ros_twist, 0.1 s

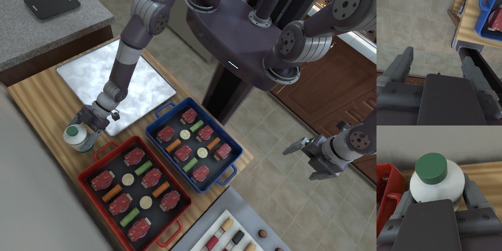R 684 -124 66, 87 9 -48, 11 -99 0, 76. L 216 446 231, 0 0 -100, 1 -100 0, 94. Base. Camera 638 256 774, -38 -21 -90, -72 67 15

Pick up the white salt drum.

right_twist: {linear: {x: -0.006, y: 0.003, z: 0.060}, angular: {x: 0.00, y: 0.00, z: 0.00}}
right_gripper: {position: 0.067}
left_twist: {linear: {x: 0.026, y: -0.075, z: -0.001}, angular: {x: 0.00, y: 0.00, z: 0.00}}
left_gripper: {position: 0.054}
cmd_vel: {linear: {x: 0.000, y: 0.000}, angular: {z: 0.00}}
